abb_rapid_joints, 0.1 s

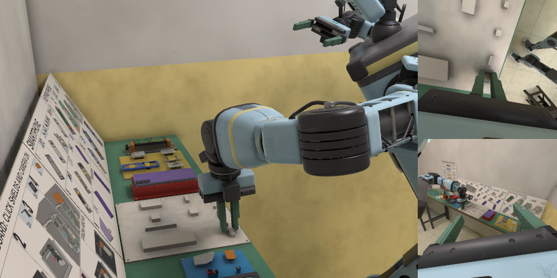R joints 114 120 -62 140 -4 39 -84, 322 -291 361, 54 84 -7, 79 -48 37, 110. L joints 130 68 -111 117 -88 76 -11, 438 329 17, -1 -7 -100, -86 -51 5, 14. Torso joints 380. Base. Camera 195 1258 501, 28 -92 -29, -96 -28 -4
T_ROB_R: MoveAbsJ [114.4,120.3,-61.5,139.7,-4.4,38.6,-83.6], vmax, fine, tool0;
T_ROB_R: g_MoveTo 110.0;
T_ROB_L: MoveAbsJ [130.0,68.0,-110.8,117.2,-87.6,76.2,-11.2], vmax, fine, tool0;
T_ROB_L: g_MoveTo 14.5;
Set_torso [380.2];
Set_base [0.0,0.0,0.0];

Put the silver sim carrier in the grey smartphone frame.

T_ROB_R: MoveAbsJ [114.4,120.4,-61.5,139.8,-4.3,38.6,-83.6], vmax, fine, tool0;
T_ROB_L: MoveAbsJ [130.4,69.5,-110.1,117.7,-87.0,75.8,-12.2], vmax, fine, tool0;
T_ROB_L: g_MoveTo 12.1;
Set_base [0.0,0.3,0.0];
